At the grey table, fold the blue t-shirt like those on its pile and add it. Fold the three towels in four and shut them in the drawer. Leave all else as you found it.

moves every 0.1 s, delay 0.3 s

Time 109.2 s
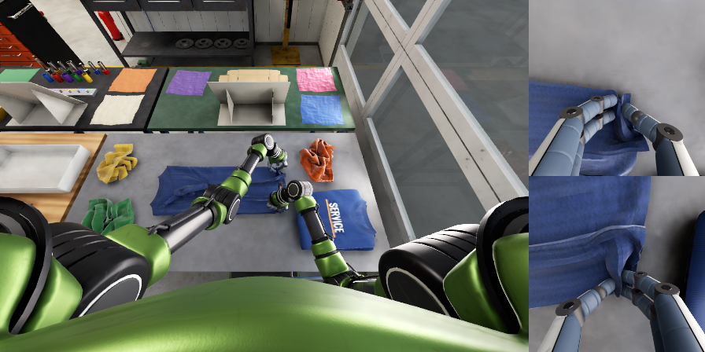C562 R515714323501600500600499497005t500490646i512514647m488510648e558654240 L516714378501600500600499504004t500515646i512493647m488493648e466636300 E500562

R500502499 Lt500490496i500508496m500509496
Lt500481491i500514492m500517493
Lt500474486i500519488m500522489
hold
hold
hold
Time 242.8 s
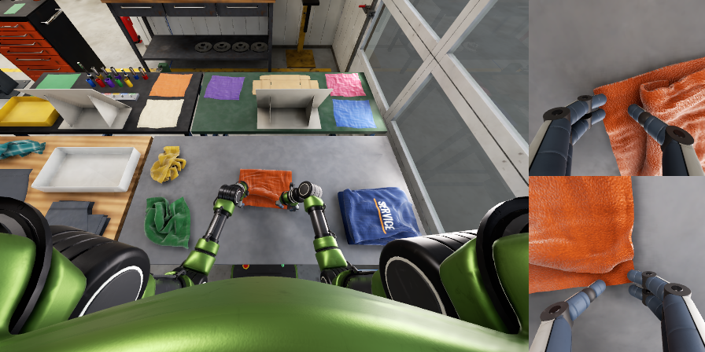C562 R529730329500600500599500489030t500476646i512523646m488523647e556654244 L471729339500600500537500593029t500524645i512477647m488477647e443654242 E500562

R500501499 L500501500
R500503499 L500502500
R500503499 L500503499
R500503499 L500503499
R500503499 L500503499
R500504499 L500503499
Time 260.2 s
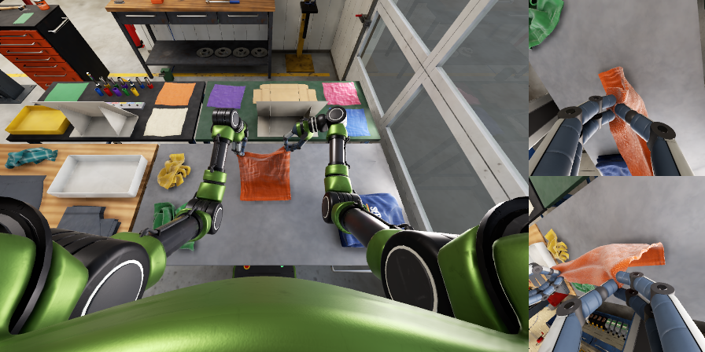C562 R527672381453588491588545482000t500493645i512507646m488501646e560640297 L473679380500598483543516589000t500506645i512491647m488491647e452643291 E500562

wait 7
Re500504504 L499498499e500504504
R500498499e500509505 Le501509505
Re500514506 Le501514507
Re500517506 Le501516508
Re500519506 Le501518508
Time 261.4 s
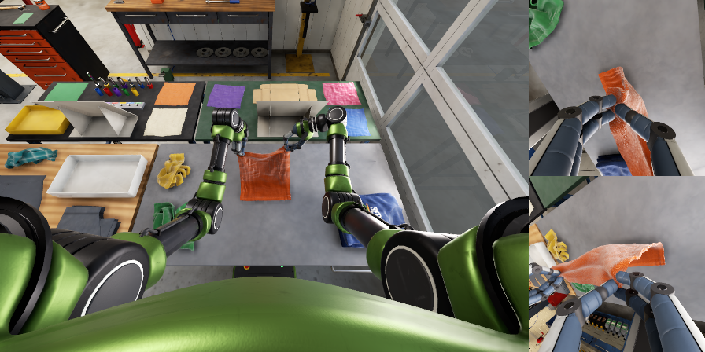C562 R527671381453588491588545482000t500493645i512507646m488501646e560640297 L472677380500598483543516589000t500506645i512491647m488491647e452643292 E500562

Re500520507 Le502519509
Re500519507 L500499498e502519509
R499499499e500518507 Le502517509
R499500499e500515507 Le501515509
Re500512506 L500500499e501512508
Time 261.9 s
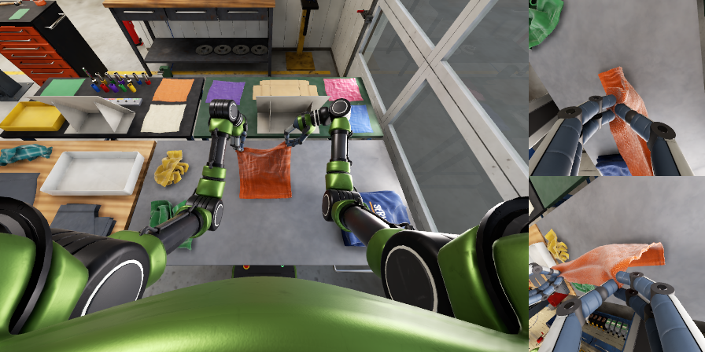C562 R527661382453588491588545482000t500493645i512507646m488501646e560639299 L472668380500598483542516589000t500506645i512491647m488491647e452641294 E500562

Le501508506
hold
hold
hold
hold
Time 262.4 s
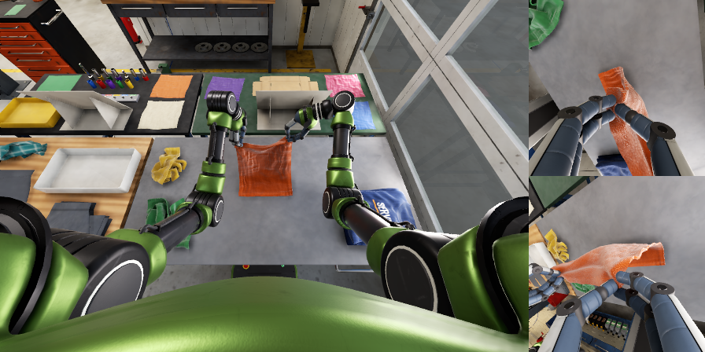C562 R527655382453588491588545482000t500493645i512507646m488501646e560638300 L473661380500598483543516589000t500506645i512491647m488491647e453640296 E500562

R500500498
hold
R500502501500500499500 L499502501501500500500
R499506506501500498500 L500506505502500500500
R499512513502500497500 L500513511504501500500
R499520520503501495500 L500520518506501500500
R499524525504502494500 L500525523508502500500
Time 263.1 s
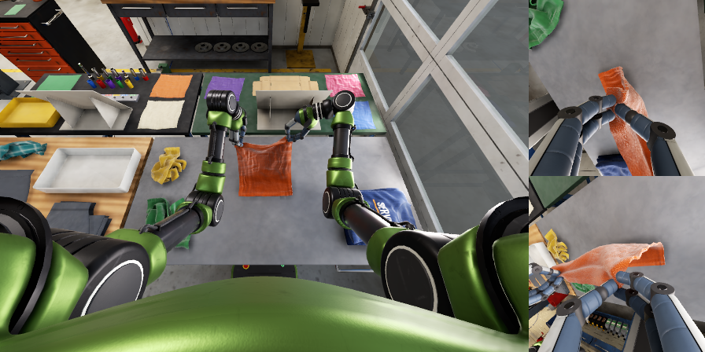C562 R527655382454588491588545482000t500493645i512507646m488501646e560637301 L472661381500599483543515589000t500506645i512491647m488491647e453640297 E500562

R499527528505502493500 L500528525509501500500
R499528529505502492500 L500529526510501499500
R498529529505502492500 L499529525510501499500
R498530527505502493500 L499530525509501500500
R499531526506502494500 L500531524509501500500
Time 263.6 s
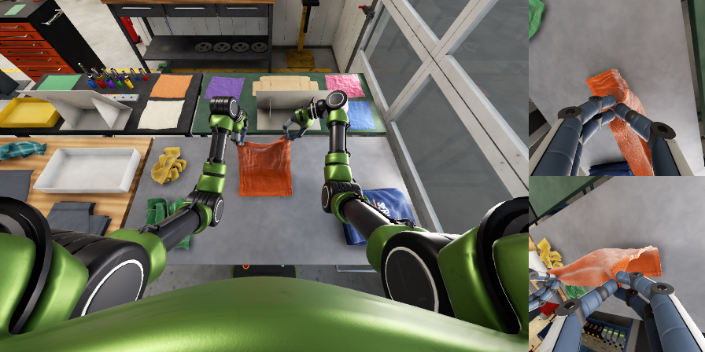C562 R527664392460592496591539483000t500493645i512507646m488501646e559634306 L473671390500600492544507589000t500506645i512491647m488491647e452640296 E500562

R500532524507502494500 L500533523508501500500
R500532524508502494500 L500534523508500500500
R499533521508502494500 L500534521508500500500
R499533518507502494500 L500535518507500500500
R499530506504502494500 L500531509
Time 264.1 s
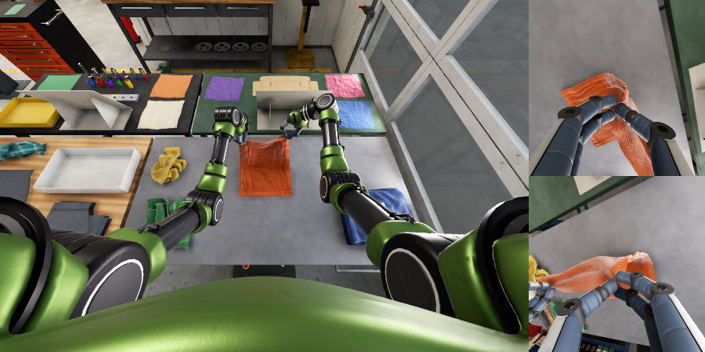C562 R527678404469595504594531483000t500493645i512507646m488501646e557629312 L473685401500600504545496589000t500506645i512491647m488491647e452639298 E500562

R499522488500501494500 L500523494500500500500
R499515471496499495500 L500515479496500500500
R499509461494499496500 L500510470494500500500
R499508457493498496500 L500509467493500500500
R499509457493498496500 L500510467493500500500
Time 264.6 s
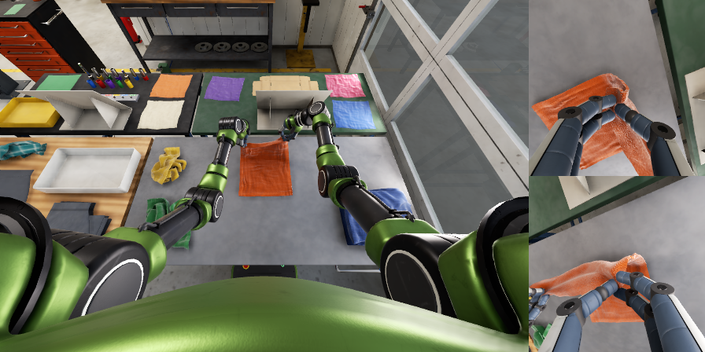C562 R526691407478597510596524483000t500493644i512507646m488501646e555629311 L473698405500600510545492589000t500506645i512491647m488491647e452639297 E500562

R500512459493498496500 L499512467493500500500
R500516462494498496500 L499515469494500500500
R500520463495498496500 L499517469495500500500
R499521463496498496500 L500518469496500500500
R499522462496498496500 L500518468496500500500
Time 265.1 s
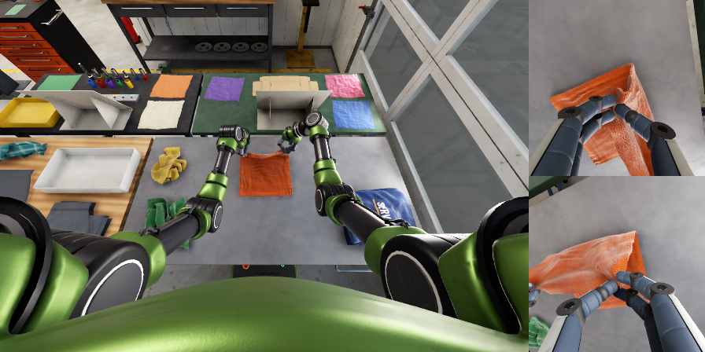C562 R526695390483599500597517483000t500493644i512507646m488501646e554639300 L473703392500600500545500589000t500506645i512491647m488491647e452644290 E500562

R499522462496498496500 L500518468496500500500
R499521466496498497500 L499517470496500500500
R500517472497498497500 L500514476497500500500
R500512480498499498500 L500510483
hold
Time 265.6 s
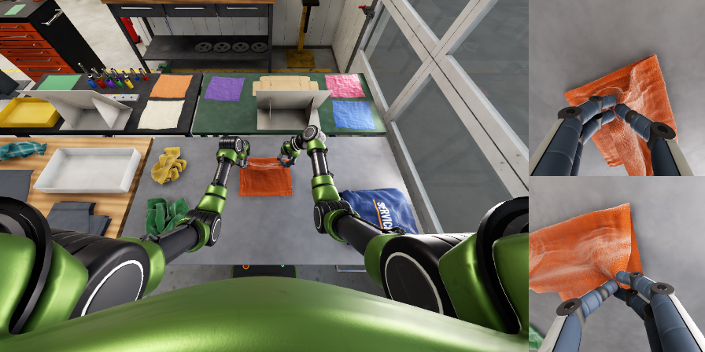C562 R526705375489599494598510485000t500493644i512507646m488501646e553645288 L473710379500600494545506589000t500506645i512491647m488491647e451648281 E500562

L500501496499500500500
R500500498
L500499499
hold
hold
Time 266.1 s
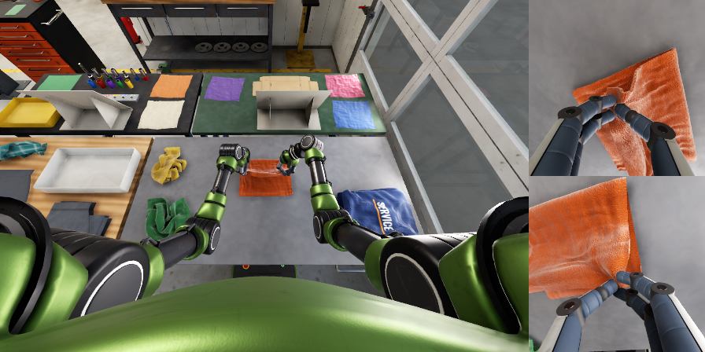C562 R526709369491599491599508486000t500493644i512507646m488501646e553647285 L473714374500600491545508589000t500506645i512491647m488491647e450649278 E500562

R500502495500500499500 L500501495
R500505491 L500504491
R500510484500499498500 L501507486
R501513480 L501509482
R501516476500499498500 L501511479
R501517476501499498500 L501511479501500500500
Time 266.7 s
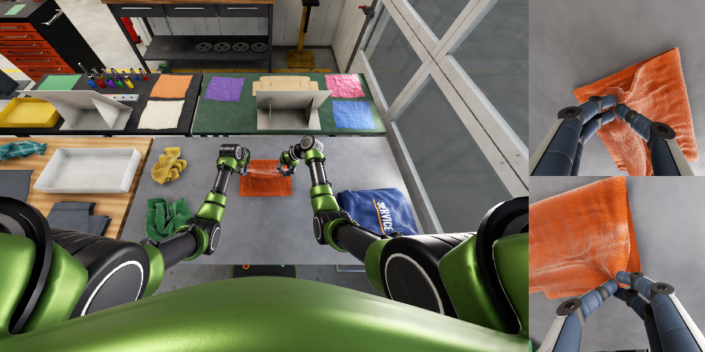C562 R526710367492599491599507486000t500493644i512507646m488501646e553647283 L473715372500600491545508589000t500506645i512491647m488491647e450649276 E500562

R500518476501499497500 L500513479
R500519477502499497500 L500514479502500500500
R500519478502499496500 L500515480
R500519479502499496500 L500514480502500500500
R500516481502499497500 L501512483502500499500
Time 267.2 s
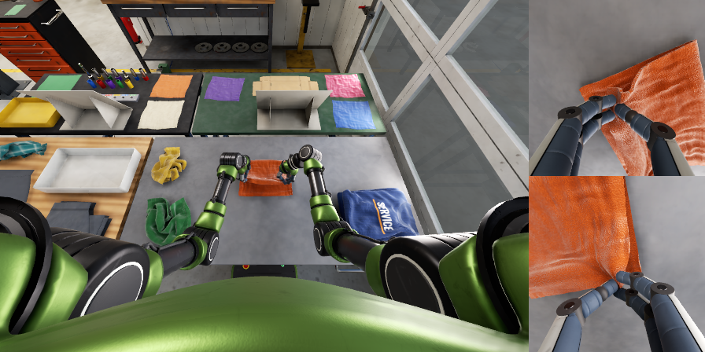C562 R527717358495600492599504488000t500493644i512508646m488501646e553651274 L473720365500600492545507589000t500506645i512491647m488491647e449652268 E500562

R500512485502499498500 L501510486502501500500
R500507490 L501505492
R500503496 L500502496501500500500
hold
hold
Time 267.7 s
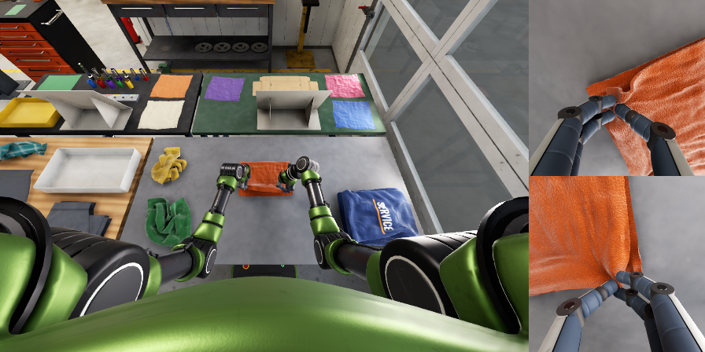C562 R527724350500600495599499489000t500493644i512508646m488501646e553652267 L474725358500600495545505589000t500506645i512491647m488491647e448653262 E500562

hold
hold
R500501498 L500501498
R500504498501500500500 L500503497501500500500
R501507497502500500500 L500506496502499500500
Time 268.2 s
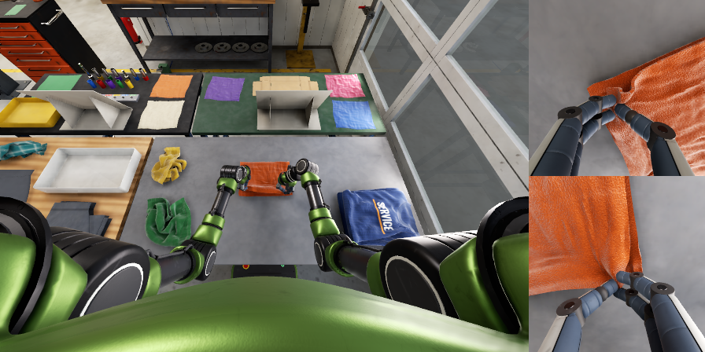C562 R527725350500600495599499489000t500493644i512508646m488501646e553652266 L474726357500600495545504589000t500506645i512491647m488491647e448653261 E500562

R501509497 L500509496
R501511497503500500500 L499510496503498500500
R501511497503500500500 L499510496
R501509497 L499509496503498500500
R501507498502500500500 L500506497
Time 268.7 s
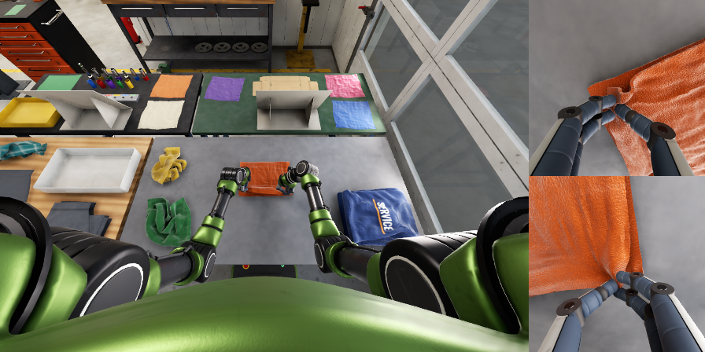C562 R527728350500600497599500489000t500493644i512508646m488501646e554653265 L474728357500600497544502590000t500506645i512491647m488491647e448653260 E500562

L500503498
L500501499
R500500499
hold
hold
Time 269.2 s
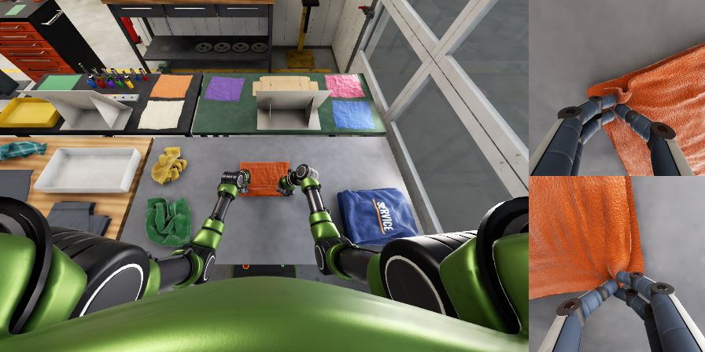C562 R528731349500600500599500489000t500493644i512508646m488501646e554653264 L473731356500600500543500590000t500506645i512491647m488491647e447654258 E500562

hold
R500500499 L500500499
R500501499
L500501499
R500502499
hold
L500500499
hold
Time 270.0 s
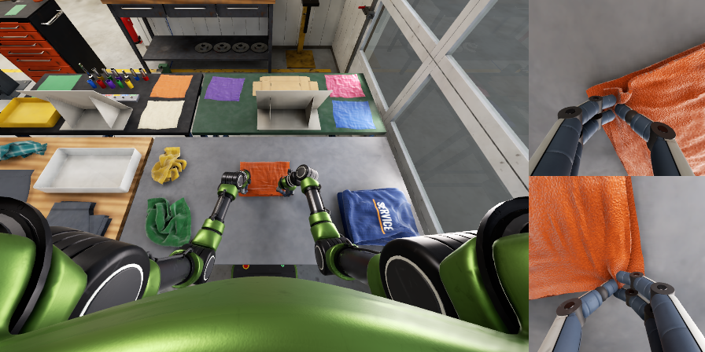C562 R528732349500600500599500489000t500493644i512508646m488501646e554653264 L473731356500600500543500590000t500506645i512491647m488491647e447653258 E500562

hold
R500500499t500520489i500483492m500485492 L499500498t500479488i500517492m500517492
R502500499t500506496i500495497m500499497 L499500497t500494495i500505496m500505496
R503500499t500490500i500509500m500515500 L498500496t500512499i500491499m500491499
R504500499t500484501i500514500m500516500 L498500495t500518501i500487500m500486500
R504500498t500481502i500516501m500517501 L498499495t500520502i500485501m500485501
R504500498m500516501 L498499495t500512501i500491501m500490501
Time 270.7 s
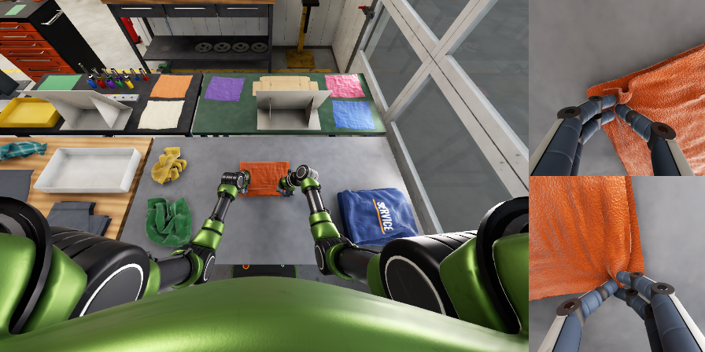C562 R528732349500600500599500489000t500493643i512509646m488503645e554653264 L473732355500600500543500590001t500507644i512489646m488490646e447654258 E500562

R504499499t500495501i500505501m500508501 L498499495t500504500m500496500
R504499499t500498500i500501500 L498500495
R504500499m500499500 L498500495t500499500
R504500499t500504499i500496499m500496499 L498501495t500498500i500502500m500501500
R504501499t500507498i500495498m500494498 Lt500495499i500505499m500504500
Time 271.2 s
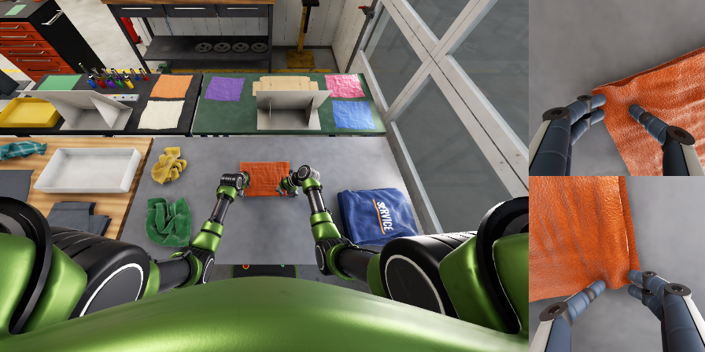C562 R530732349500600500599500489031t500475646i512523647m488523647e554653264 L472732354500600500543500590031t500525645i512477647m488477646e447654256 E500562

Rt500507498 L499501497
R501501499i500497499m500496499
R500500499t500501500i500499500m500499500 L500501499
Rt500499501i500500501
Rt500498501i500501501m500501501
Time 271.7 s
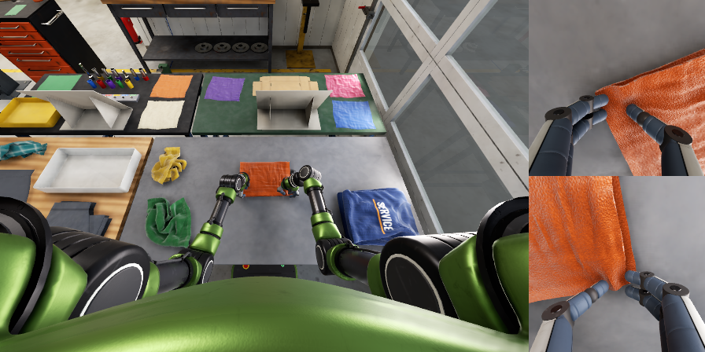C562 R531732349500600500599500490020t500481644i512519645m488517645e554653264 L472732353500600500543500590023t500521645i512481646m488480646e446654255 E500562

Lt500501500i500500501m500499500
Rm500501501 Lt500501501i500499501
R500499499 L500499499
R500495499t500499501 L500495499
R500490499i500501501m500501500 L500490499
R500483499t500499501 L500483499
R500477499t500498500i500503500m500504500 L500477499
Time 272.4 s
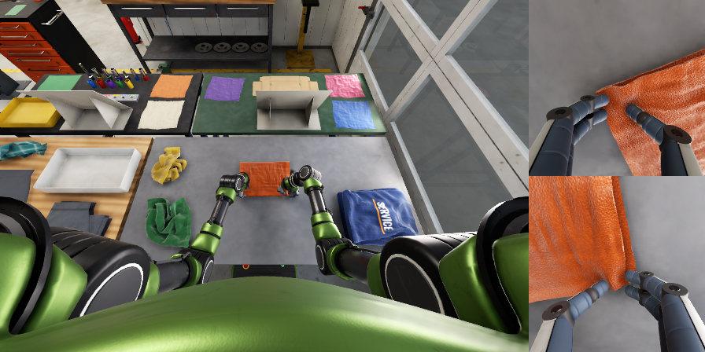C562 R531732349500600500599500489022t500480645i512519646m488518646e554653264 L472732353500600500543500590024t500521645i512481646m488480646e446654255 E500562

R500473499t500498500i500502500 L500473499t500503500i500496500m500497501
R499472499 L500472499
R499472499 L500471499i500497500
R499473499 L500473499t500501500m500499500
R500476499 L500476499
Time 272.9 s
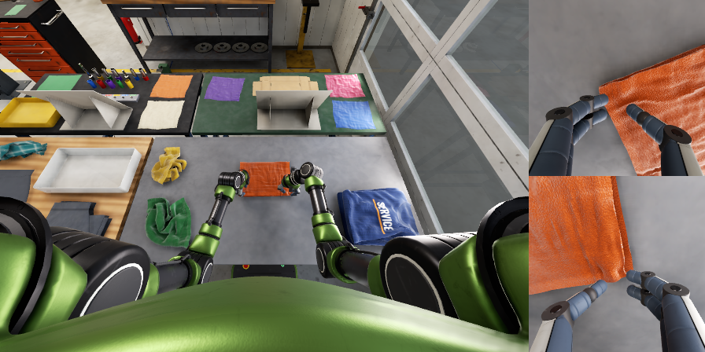C562 R531723349500600500599500489027t500477645i512522646m488522646e554653262 L472723352500600500543500590028t500523645i512478647m488478647e446654253 E500562

R500481499 L500482499
L500489499
R500494499
R500498499
hold
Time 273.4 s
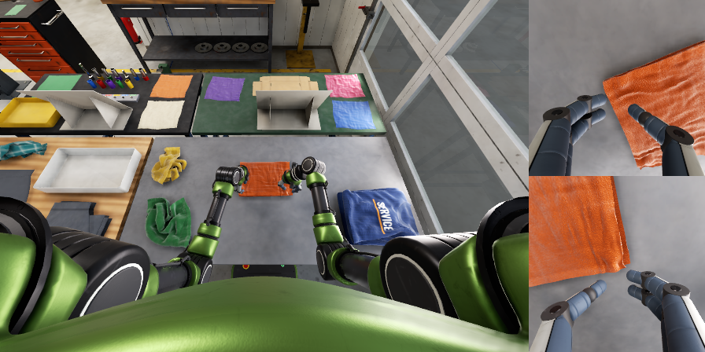C562 R531714349500600500599500489028t500477645i512522646m488522646e554653261 L472714352500600500543500590030t500524645i512477647m488477647e446654252 E500562

hold
B498499500
L499499499 B494497500
B487495500
B479492500
B472488500
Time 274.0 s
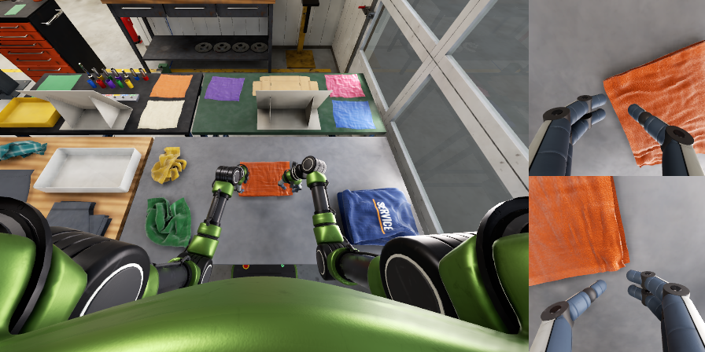C562 R531714348500600499599500490028t500477645i512522646m488522646e555653260 L472714352500600500543500590030t500524645i512477647m488477647e446654251 E500562

B466485500
B460483500
B454481500
B449479500
B445478500
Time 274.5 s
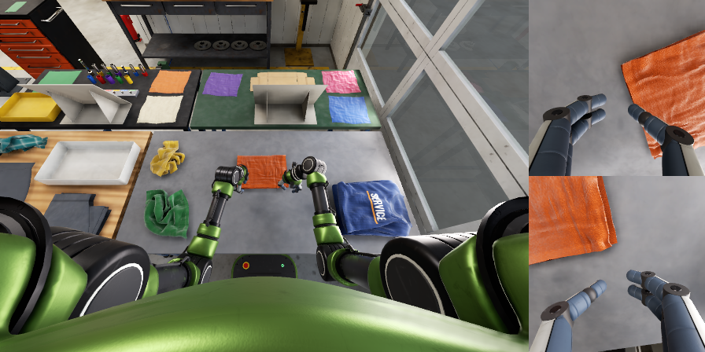C562 R531714348500600500599500490028t500477645i512522646m488522646e555653260 L472714352500600500543500590030t500524645i512477647m488477647e446654251 E500562

B442476500
B438474500
L501499499 B436473500
B434473499
B433473499
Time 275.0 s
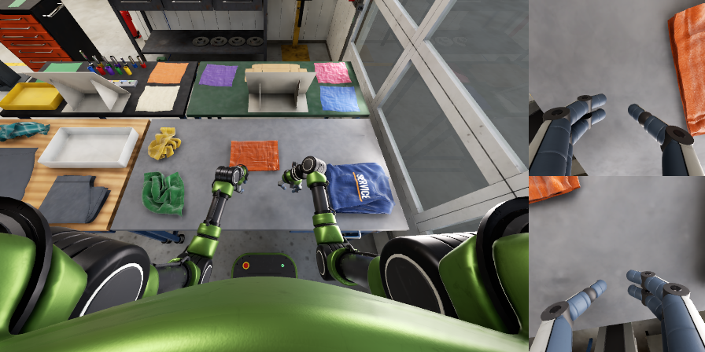C562 R531714348500600500599500489028t500477645i512522646m488522646e555653260 L472714352500600500543500590030t500524645i512477647m488477647e446654251 E500562

B433472500
B434472500
B436473500
B438474500
B441475500
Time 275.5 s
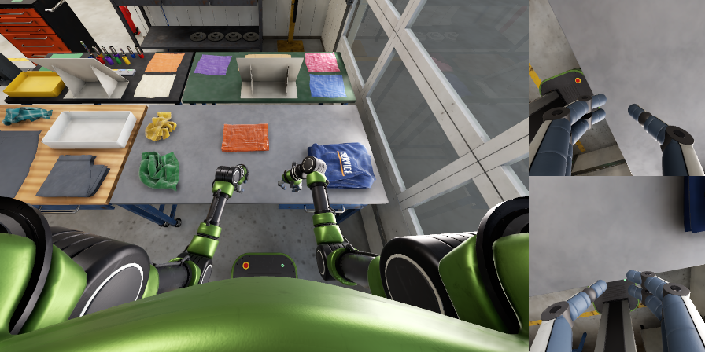C562 R531714349500600500599500489028t500477645i512522646m488522646e555653261 L472714353500600500543500590030t500524645i512477647m488477647e446654252 E500562

B444477500
B448479500
B453481500
B459483500
B465485500
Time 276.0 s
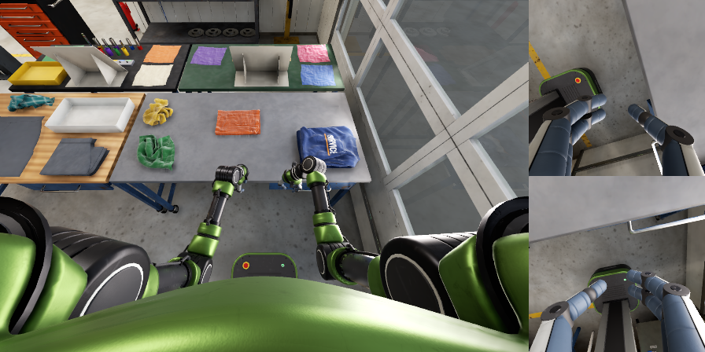C562 R531714349500600500599500489028t500477645i512522646m488522646e554653262 L472714353500600500543500590030t500524645i512477647m488477647e445654253 E500562

B471488500
B478491500
B485494500
B492497500
hold
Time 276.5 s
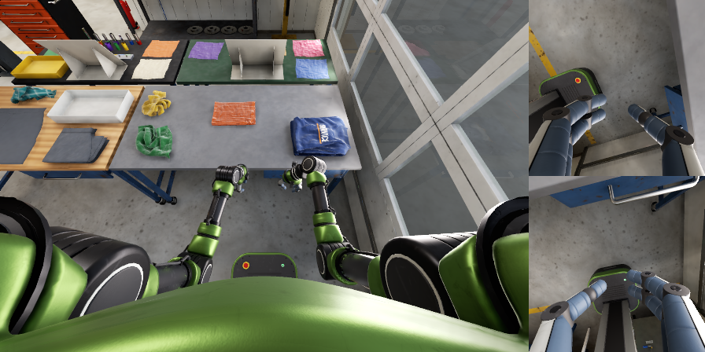C562 R531714349500600500599500490028t500477645i512522646m488522646e554653262 L471713353500600500543500590030t500524645i512477647m488477647e445654253 E500562

hold
hold
hold
hold
hold
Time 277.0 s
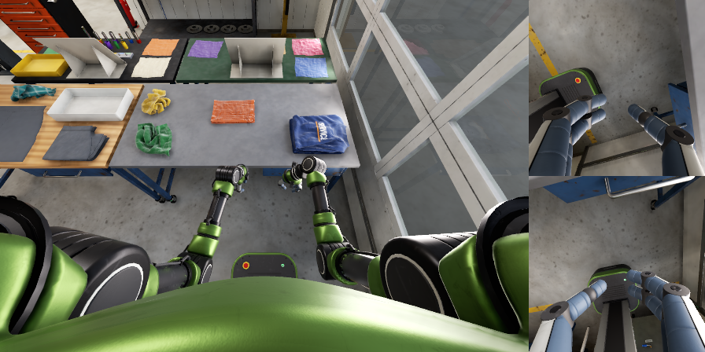C562 R531714349500600499599500489028t500477645i512522646m488522646e555653261 L472714352500600500543500590030t500524645i512477647m488477647e446654252 E500562

hold
hold
hold
hold
R500503499e500504500 L500503499e500504500
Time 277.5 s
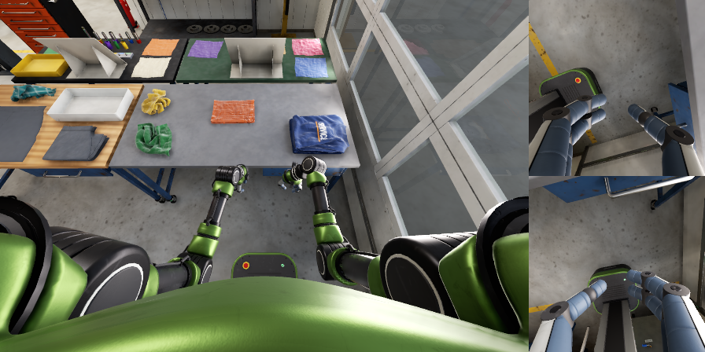C562 R531714349500600500599500490028t500477645i512522646m488522646e554653261 L472714353500600500543500590030t500524645i512477647m488477647e446654252 E500562

R500509498e500510500 L500509498e500510500
R500518498e500518501 L500518498e500518501
R500526499e500523501 L500526499e500523501
R500531499e500526502 L500531500e500526501
R500531500e500527501 L500531500e500527501
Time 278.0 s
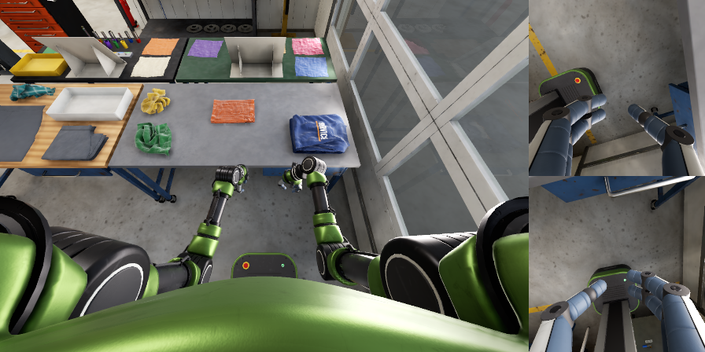C562 R531714349500600500599500489028t500477645i512522646m488522646e554653261 L472714352500600500543500590030t500524645i512477647m488477647e446654252 E500562

R500529499e500527501 L500528499e500527501
R500526499e500527501 L500526499e500527500
R500525499e500527501 L500525499e500527500
R500525499e500527501 L500526499e500527501
R500526499e500527501 L500526499e500527501
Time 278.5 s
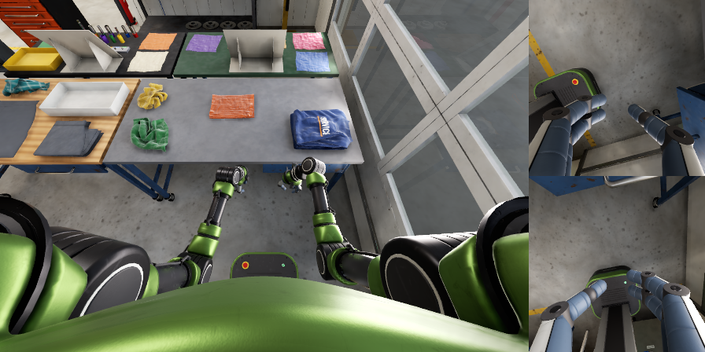C562 R531716348500600499599500489028t500477645i512522646m488522646e554653261 L472715352500600500543500590030t500524645i512477647m488477647e446654252 E500562

R500526499e500527501 L500526499e500527501
R500526499e500527501 L500525499e500527501
R500524499e500527501 L500524499e500527501
R500519499e500527501 L500520499e500527501
R500512499e500519501 L500513499e500519501
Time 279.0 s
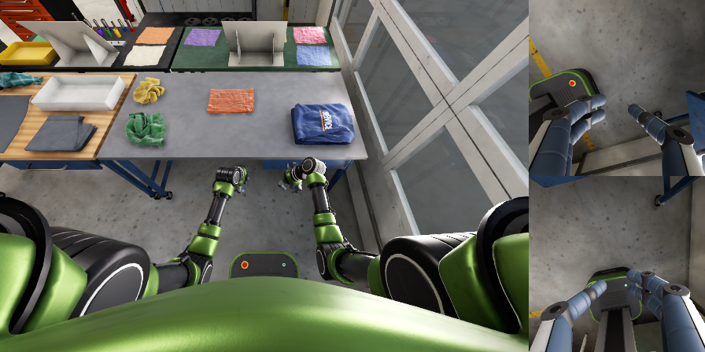C562 R531715348500600500599500489028t500477645i512522646m488522646e554653261 L472715352500600500543500590030t500524645i512477647m488477647e446654252 E500562

hold
hold
hold
R501501501502497498500t500495500i500506500m500505500 L498497499500501500500
R503501503504494496500t500491500i500509500m500508500 L495494498500503500500
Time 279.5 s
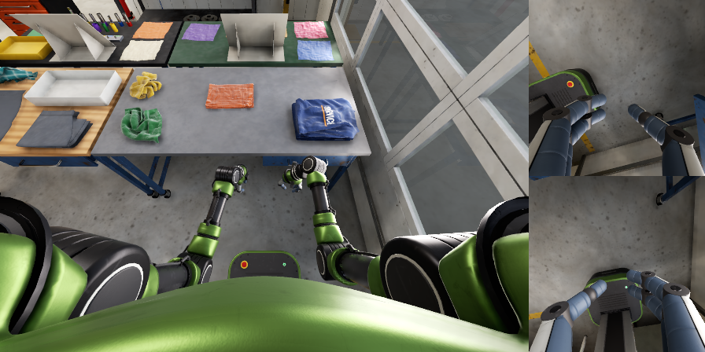C562 R531713348500600500599500490028t500477645i512522646m488522646e554653261 L472713352500600500543500590030t500524645i512477647m488477647e446654252 E500562

R506502505507489493500t500492500m500508500 L492489497500505500500
R509503507509486490500 L489486496500506500500
R510503507510483489500 L488483495500507500500
R510503508510483488500 L487482495500507500500
R510503508511482488500 L487482495500507500500
R511503508511482488500 L487483496500507500500
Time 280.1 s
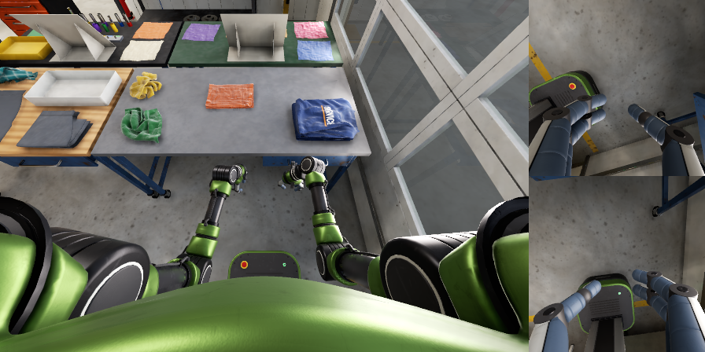C562 R533714351508599508600492502044t500469645i512530647m488530646e554653260 L469710352500600500548500588030t500524645i512477647m488477647e445654251 E500562

R511503508511482488500 L487483496500507500500
R511503508511483488500 L487483496500507500500
R511503508511483488500 L487482496500508500500
R511504508511483488500 L487482495500508500500
R511504508511482488500 L488482495500508500500
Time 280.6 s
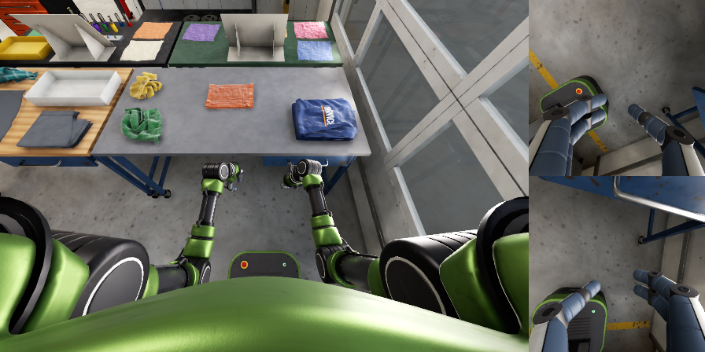C562 R538716355520594527593473525045t500468645i512531647m488531646e554654258 L464703350500600500556500583030t500524645i512477647m488477647e445654250 E500562

R511504508511482488500 L487482496500507500500
R511503508511482488500 L488483496500507500500
R512503508511483488500 L487482496500507501500
R512504507510483488500 L487483495500507501500
R512504508511483488500 L487482495500507500500
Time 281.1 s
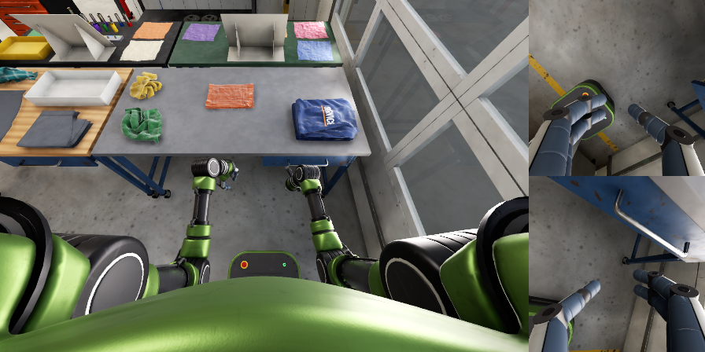C562 R543717359526584548578452541045t500468645i512531647m488531646e554654254 L458695348501600500565500576030t500524645i512477647m488477647e445654250 E500562

R512504508511482488500 L488483495500507500500
R512504508511482488500 L487482496500507500500
R512503508511483488500 L488482496500508500500
R512503508511483488500 L487482496500508500500
R512504508511483488500 L487483495500508500500
